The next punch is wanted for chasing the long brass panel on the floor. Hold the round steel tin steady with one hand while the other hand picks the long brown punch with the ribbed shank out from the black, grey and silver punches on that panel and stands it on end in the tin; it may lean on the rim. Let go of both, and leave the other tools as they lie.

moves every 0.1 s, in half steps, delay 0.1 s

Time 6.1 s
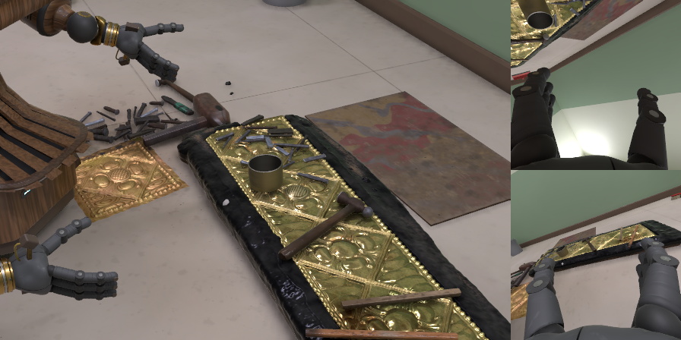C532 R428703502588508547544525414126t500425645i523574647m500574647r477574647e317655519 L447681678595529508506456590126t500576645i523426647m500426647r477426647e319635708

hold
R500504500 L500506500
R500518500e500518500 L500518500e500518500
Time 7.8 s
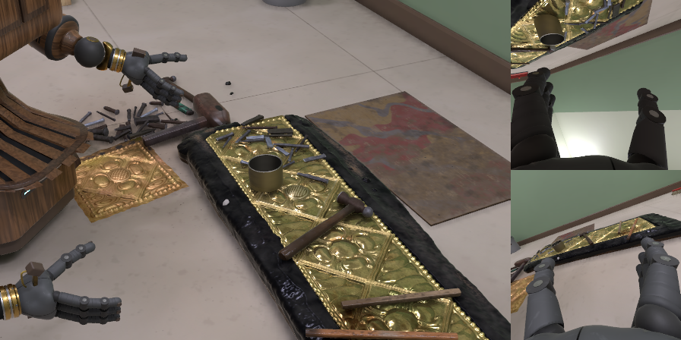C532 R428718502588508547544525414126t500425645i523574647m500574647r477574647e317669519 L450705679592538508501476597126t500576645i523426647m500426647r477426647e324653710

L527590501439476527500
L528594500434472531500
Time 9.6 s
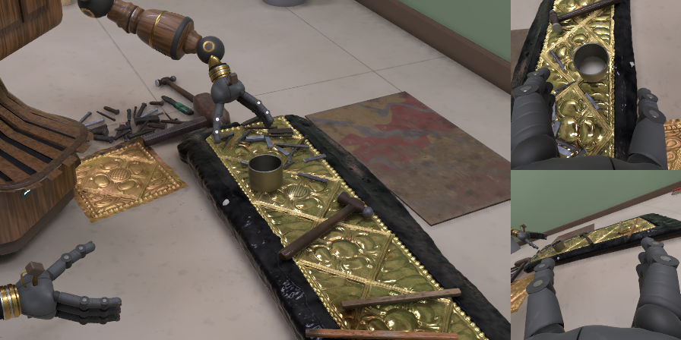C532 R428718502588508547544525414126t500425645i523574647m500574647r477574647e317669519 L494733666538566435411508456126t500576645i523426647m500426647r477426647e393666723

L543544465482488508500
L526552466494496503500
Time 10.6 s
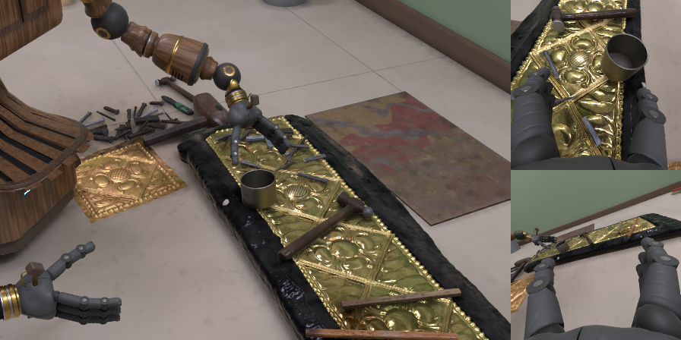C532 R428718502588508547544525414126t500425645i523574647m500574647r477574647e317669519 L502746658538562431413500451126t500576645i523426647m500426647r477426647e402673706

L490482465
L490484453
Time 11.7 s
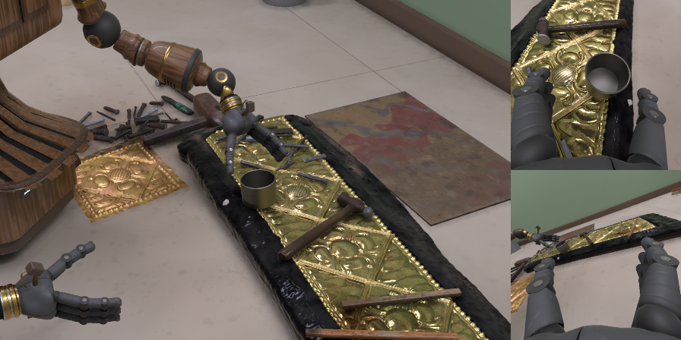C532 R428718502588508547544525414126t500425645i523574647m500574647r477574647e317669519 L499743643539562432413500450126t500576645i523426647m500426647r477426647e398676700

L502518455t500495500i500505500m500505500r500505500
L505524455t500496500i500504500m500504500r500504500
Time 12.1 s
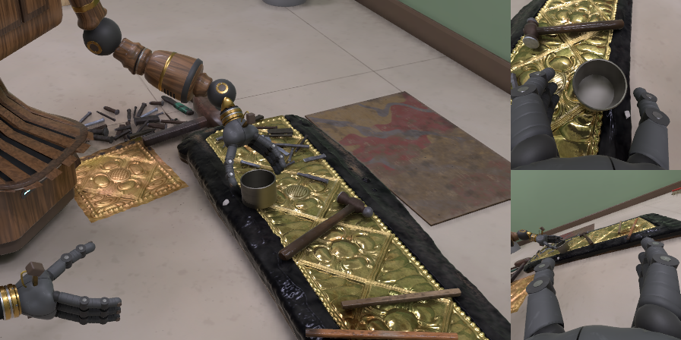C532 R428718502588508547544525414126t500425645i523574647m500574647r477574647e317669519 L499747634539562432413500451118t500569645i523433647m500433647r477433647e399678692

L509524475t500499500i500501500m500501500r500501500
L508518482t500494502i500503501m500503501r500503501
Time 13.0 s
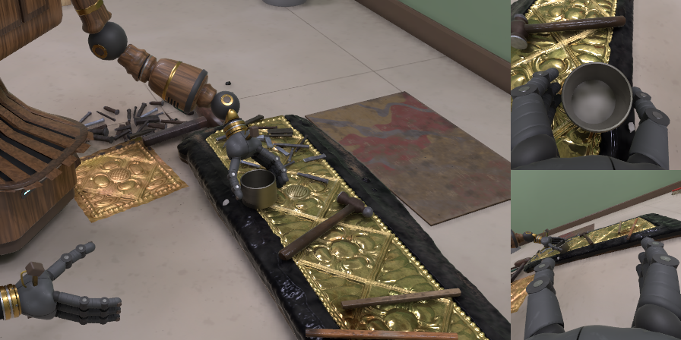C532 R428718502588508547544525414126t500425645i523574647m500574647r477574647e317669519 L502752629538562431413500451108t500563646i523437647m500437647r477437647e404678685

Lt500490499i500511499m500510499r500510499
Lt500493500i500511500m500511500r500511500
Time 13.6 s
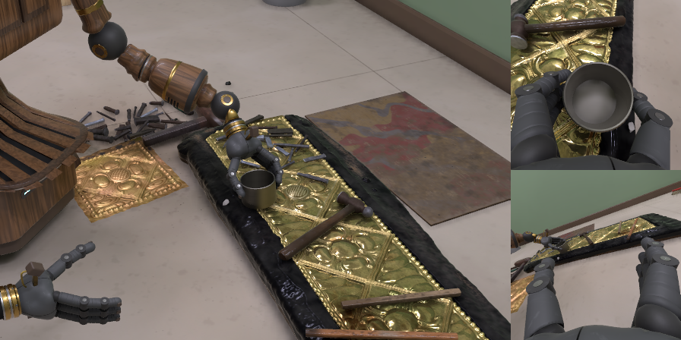C532 R428718502588508547544525414126t500425645i523574647m500574647r477574647e317669519 L502752629538562431413500451085t500555645i523456647m500453647r477451647e404678685

Lt500487501i500504500m500506500r500504501
Lt500490501r500505500
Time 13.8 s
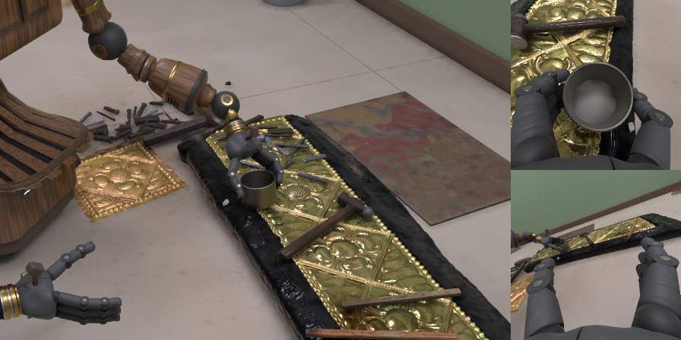C532 R428718502588508547544525414126t500425645i523574647m500574647r477574647e317669519 L502752629538562431413500451086t500555645i523454647m500452647r477450646e404678685

Lt500487500i500507500m500511500r500511500
Lr500512500
Lr500511500
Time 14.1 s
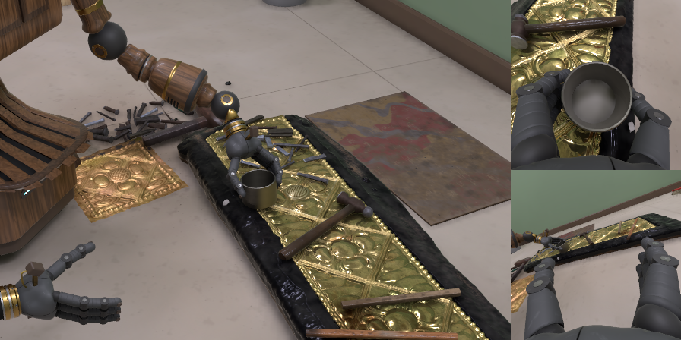C532 R428718502588508547544525414126t500425645i523574647m500574647r477574647e317669519 L502752629538562431413500451083t500552645i523457647m500452647r477450647e404678685

Li500505499
hold
L498498499498498499500
L497488498
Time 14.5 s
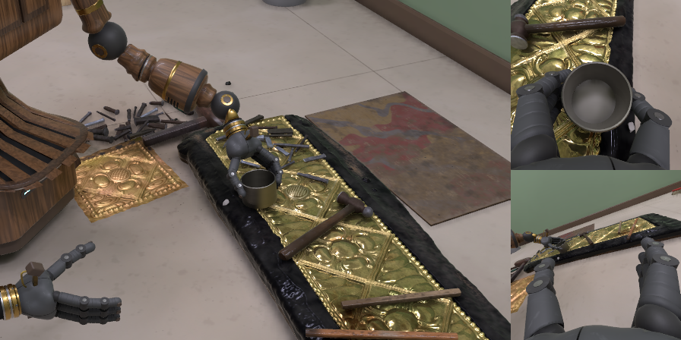C532 R428718502588508547544525414126t500425645i523574647m500574647r477574647e317669519 L502752629538562431413500451083t500552645i523458647m500452647r477450647e404678685

L493478496500502500500
L478478490500508500500
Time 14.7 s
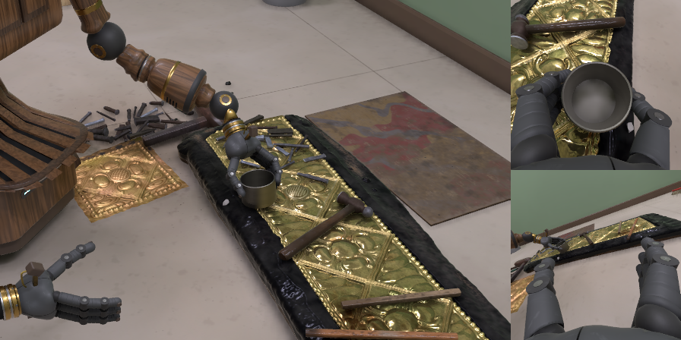C532 R428718502588508547544525414126t500425645i523574647m500574647r477574647e317669519 L501752628539561431413500450083t500552645i523458647m500452647r477451647e403679685

L460488482500512500500
L442494472500514500500
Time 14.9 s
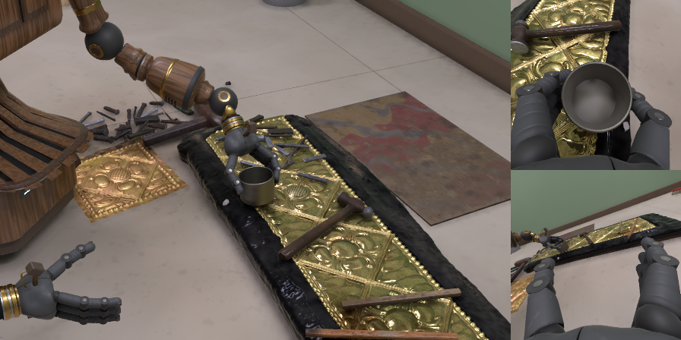C532 R428718502588508547544525414126t500425645i523574647m500574647r477574647e317669519 L498749627536561430411500454083t500552645i523458647m500452647r477451647e399679687

L432496466500518500500
L424500459500522500500
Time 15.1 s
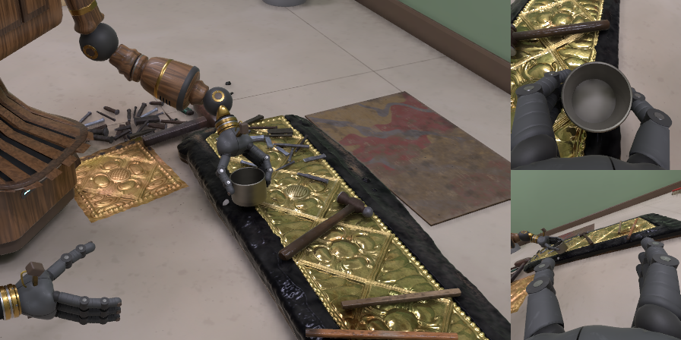C532 R428718502588508547544525414126t500425645i523574647m500574647r477574647e317669519 L493748625534562429410500457083t500552645i523458647m500452647r477451647e397680687

L422502456500524500500
L423504449500522500500
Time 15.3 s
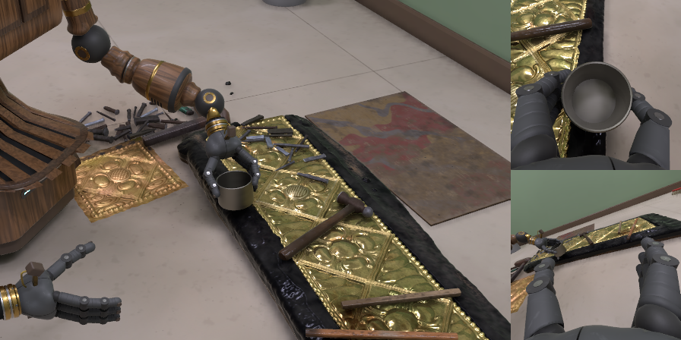C532 R428718502588508547544525414126t500425645i523574647m500574647r477574647e317669519 L482749619526562426406500467083t500552645i523458647m500452647r477451647e389681685

L427510447500522500500
L434528446497522501500
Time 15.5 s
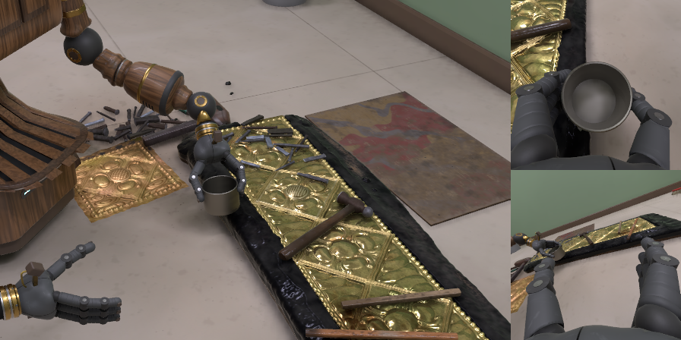C532 R428718502588508547544525414126t500425645i523574647m500574647r477574647e317669519 L476749615522562425404501473083t500552645i523458647m500452647r477451647e387682683

L442546449499520502500
L450554446500518500500
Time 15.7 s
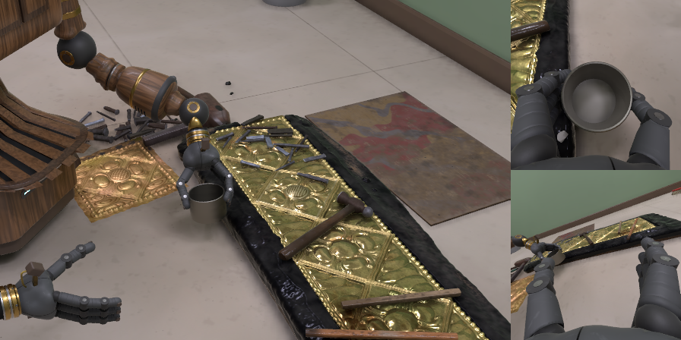C532 R428718502588508547544525414126t500425645i523574647m500574647r477574647e317669519 L468752609515561423402500481083t500552645i523458647m500452647r477451647e384682679

L456556443500518500500
L464542438500518500500
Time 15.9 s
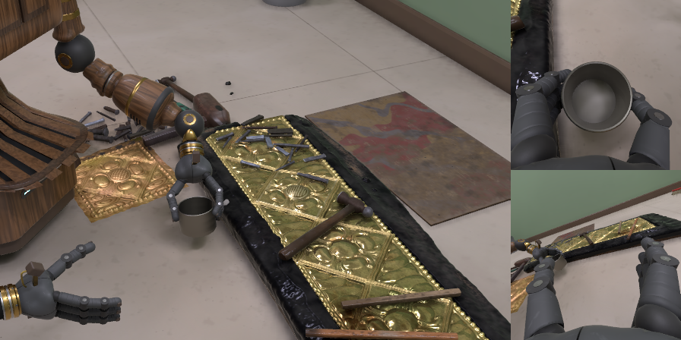C532 R428718502588508547544525414126t500425645i523574647m500574647r477574647e317669519 L461760601509561421401500489083t500552645i523458647m500452647r477451647e386683671

L470524432500520500500
L479510431500518500500
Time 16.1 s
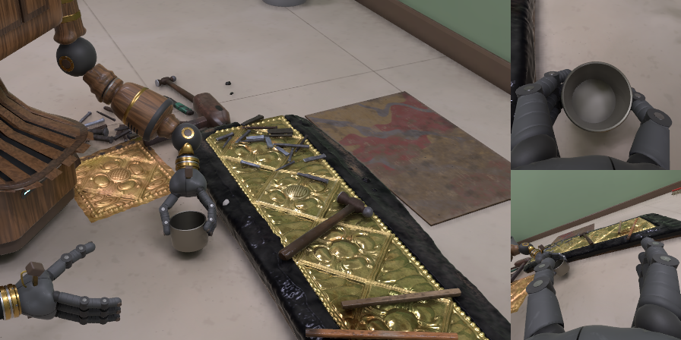C532 R428718502588508547544525414126t500425645i523574647m500574647r477574647e317669519 L458763596505561421400500494083t500552645i523458647m500452647r477451647e387682668

L490504437502516501500
L498514455502512501500
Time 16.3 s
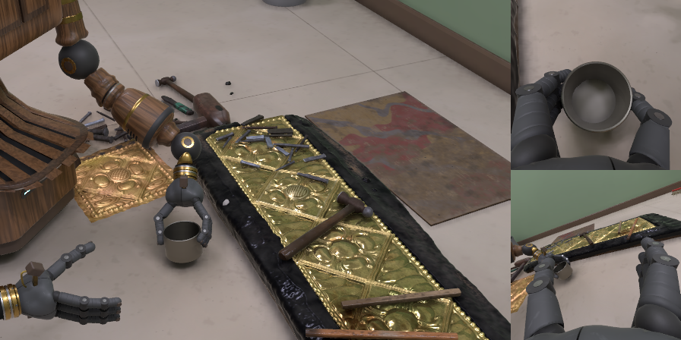C532 R428718502588508547544525414126t500425645i523574647m500574647r477574647e317669519 L455765587498561421400500503083t500552645i523458647m500452647r477451647e392681660

L501526473500506500500
L501528489500502500500
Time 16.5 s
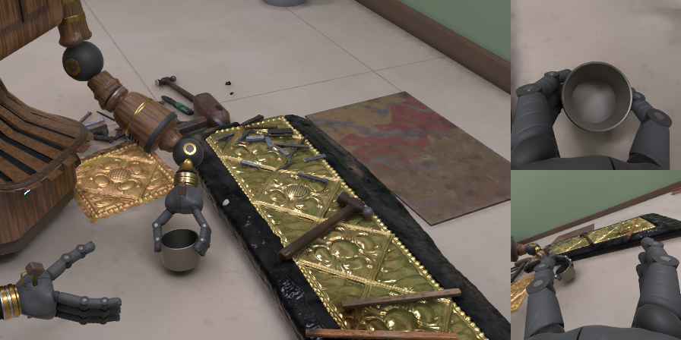C532 R427718502588508547544525414126t500425645i523574647m500574647r477574647e317669519 L455767582495561421400500507083t500552645i523458647m500452647r477451647e397680657

L502522497
L502512501
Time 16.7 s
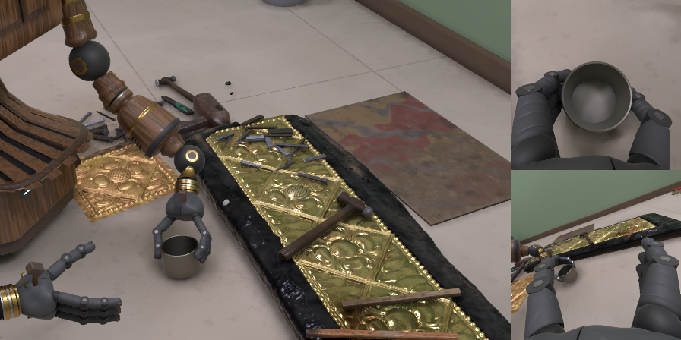C532 R428718502588508547544525414126t500425645i523574647m500574647r477574647e317669519 L455769581494561421400500508083t500552645i523458647m500452647r477451647e399679656

hold
L499502502
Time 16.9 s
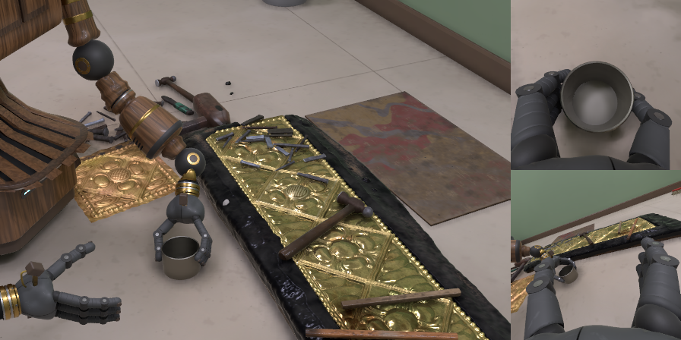C532 R427718502588508547544525414126t500425645i523574647m500574647r477574647e317669519 L455771581494561421400500508081t500552645i523457647m500453647r477452646e401679656

hold
Lt500490500i500504500r500505500
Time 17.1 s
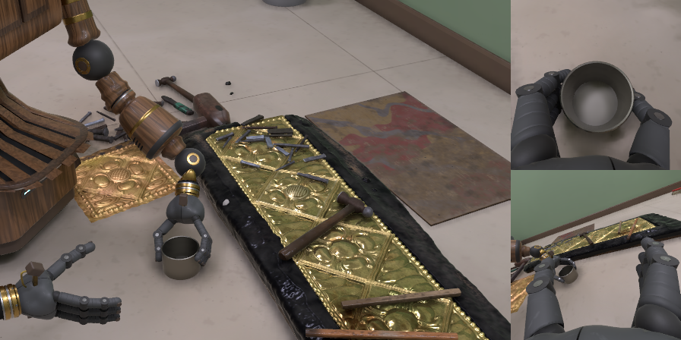C532 R428718502588508547544525414126t500425645i523574647m500574647r477574647e317669519 L455771581494562421400500508082t500552645i523457647m500453647r477452646e400679656

Lt500495502i500498501m500505501r500501501
Lt500505503i500474500m500494502r500483500
Lt500517502i500455492m500480501r500465495
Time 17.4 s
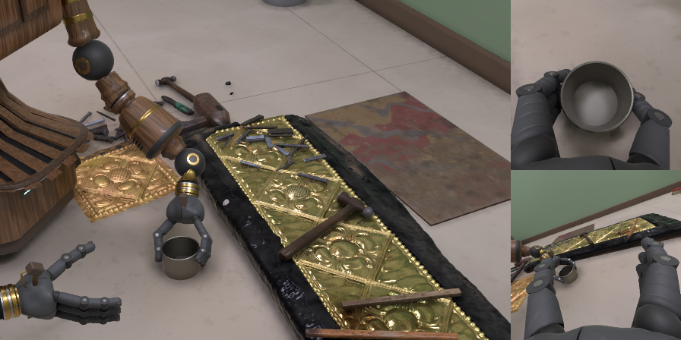C532 R428718502588508547544525414126t500425645i523574647m500574647r477574647e317669519 L455771581494562421400500508083t500553646i523455647m500452647r477450647e400679656

Lt500522499i500450484m500477499r500456487
Li500471488m500484499r500469488
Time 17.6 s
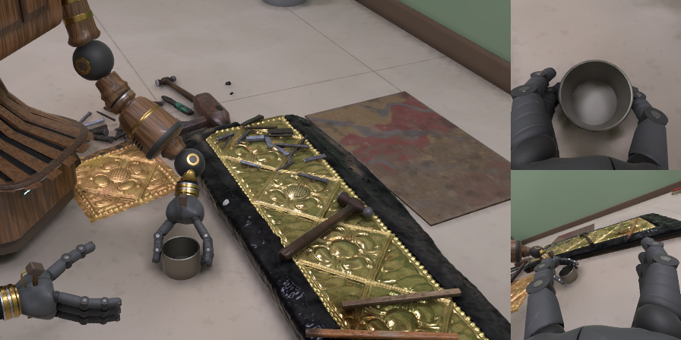C532 R428718502588508547544525414126t500425645i523574647m500574647r477574647e317669519 L455771581494562421400500508112t500566647i523416642m500436649r477419643e400679656

Lt500508498i500486491m500490498r500484490
Lt500504499i500491493r500489492
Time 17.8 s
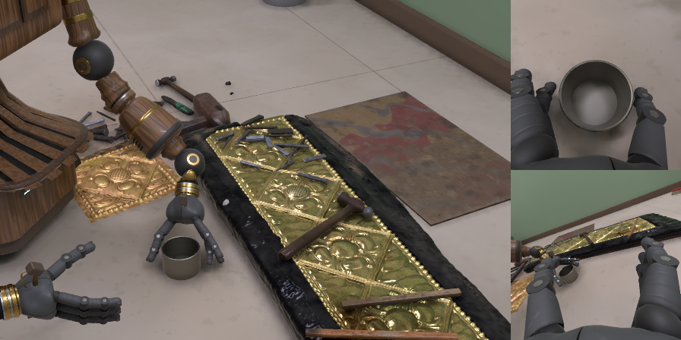C532 R428718502588508547544525414126t500425645i523574647m500574647r477574647e317669519 L455771581494561421400500508126t500573646i523405635m500428647r477405635e400679656

Lt500503499
L501496503t500497499m500503499
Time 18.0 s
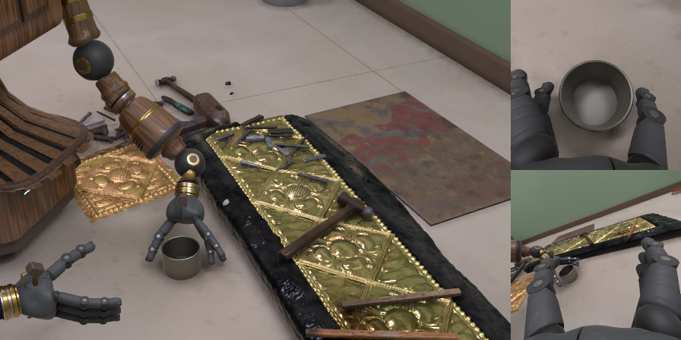C532 R428718502588508547544525414126t500425645i523574647m500574647r477574647e317669519 L455771581494561421400500508126t500574646i523400632m500427647r477401632e400679656

L501478510t500489500m500512500
L503458520t500489500
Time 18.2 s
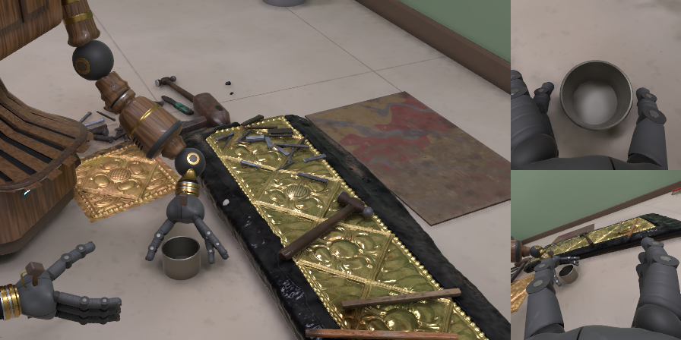C532 R428718502588508547544525414126t500425645i523574647m500574647r477574647e317669519 L455769582494561421400500507121t500570646i523398629m500432647r477398629e398679657

L503440531501502498500t500490499m500511499
L504426541501504498500t500492499m500511499
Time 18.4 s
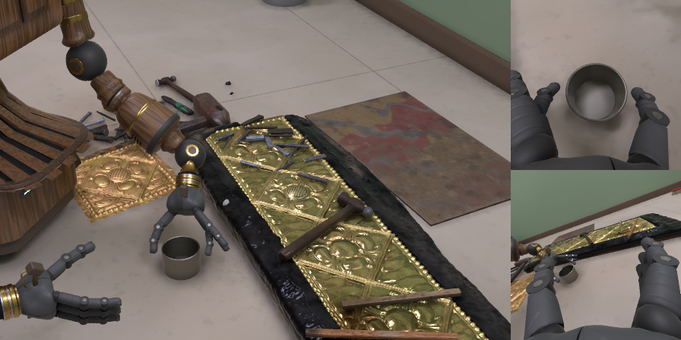C532 R428718502588508547544525414126t500425645i523574647m500574647r477574647e317669519 L456763586494562422400501508107t500564646i523398629m500439647r477398629e392681660

L506418550501504498500t500494500m500511500
L510416556502506497500t500494499m500513500
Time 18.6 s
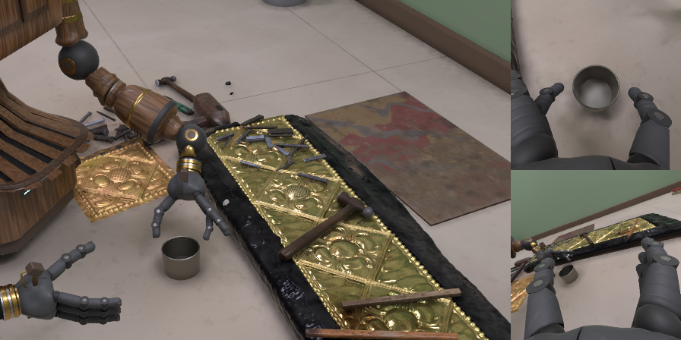C532 R428718502588508547544525414126t500425645i523574647m500574647r477574647e317669519 L456756589494562422400501509098t500560645i523398629m500445646r477398629e390682663

R502504513497498501500 L513420567505510496500t500494500m500513496
R504510525495498502500 L516428573506514494500t500492500m500512492
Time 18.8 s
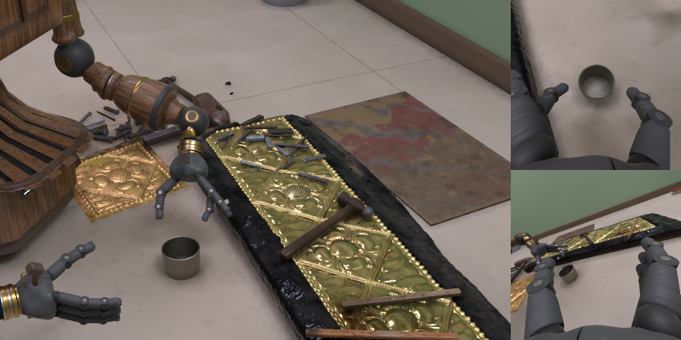C532 R428718503588508547544525414126t500425645i523574647m500574647r477574647e317670519 L458745598492564424401503513084t500556645i523398629m500455646r477398629e385683671

R505516535494496503500 L523444582508520491500t500492500m500514485
R506520542493496505500 L528460589510524490500t500491499m500512488
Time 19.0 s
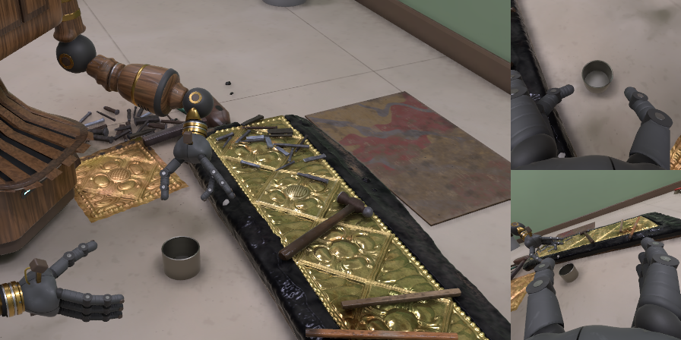C532 R428720507587510548545523414126t500425645i523574647m500574647r477574647e317671521 L460738607490567426402506520071t500552645i523398629m500464638r477398629e387682678

R507522552490496506500 L530478593514526487500t500491496m500511492
R508524560488494505500 L530492593515528486500t500490492m500510497
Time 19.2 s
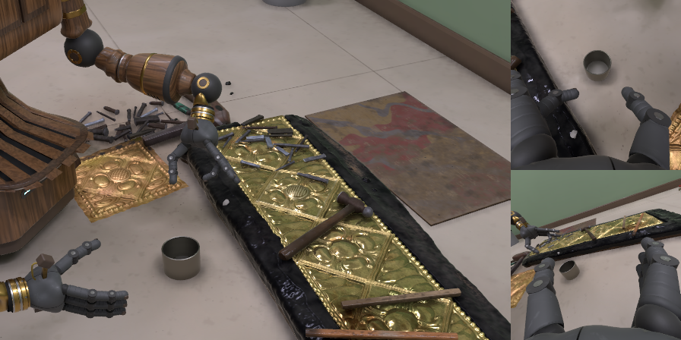C532 R429722511586513549545522414126t500425645i523574647m500574647r477574647e317671522 L462736615487570430404509527061t500549645i523398629m500470632r477398629e389682682

R510526563488492505500 L533498592515528486500t500490490m500511500
R510528563490492506500 L535502593515528486500t500487487m500505500
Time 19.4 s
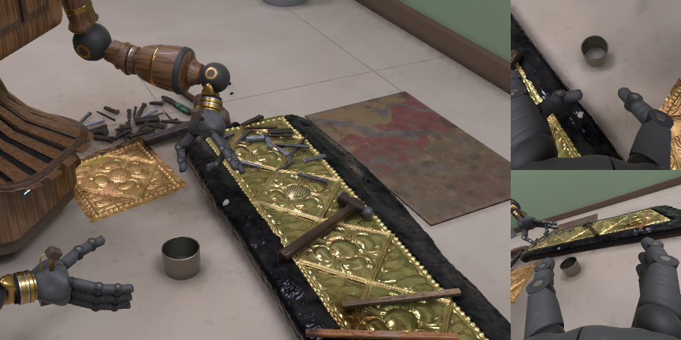C532 R430725517585516550547519414126t500425645i523574647m500574647r477574647e316673526 L466736625484575436408512537049t500542640i523398629m500475630r477398629e393680688

R510528563490494506500 L533504592515528486500t500489490m500505500
R507528564487494506500 L531502591515528486500t500492494
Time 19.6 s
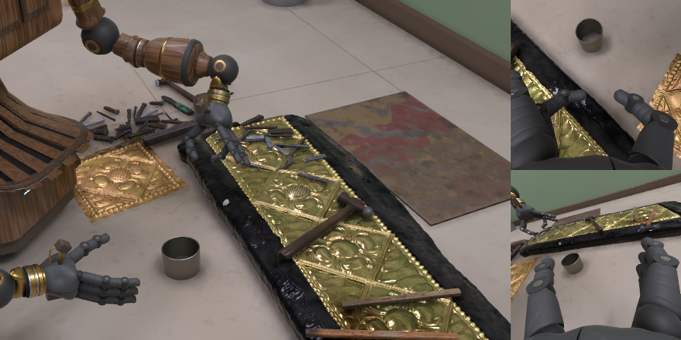C532 R431728524583520552549516414126t500425645i523574647m500574647r477574647e317675530 L469736636481579442413515548037t500534633i523398629m500479631r477398629e398678694

R509528565487492506500 L531502591516530484500t500494498
R510528563487492506500 L531500591516530484500t500495500
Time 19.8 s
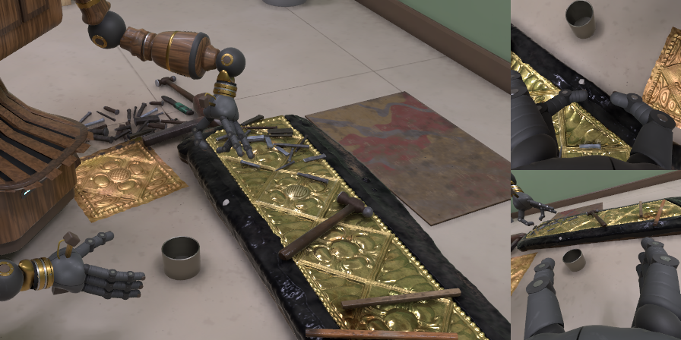C532 R432732533581526553551513415126t500425645i523574647m500574647r477574647e317677537 L473737648480585450422517560029t500528628i523398629m500482631r477398629e403675700

R510528563488494505500 L531502591515528486500t500492501
R507528564488494505500 L531502591515528486500t500494500
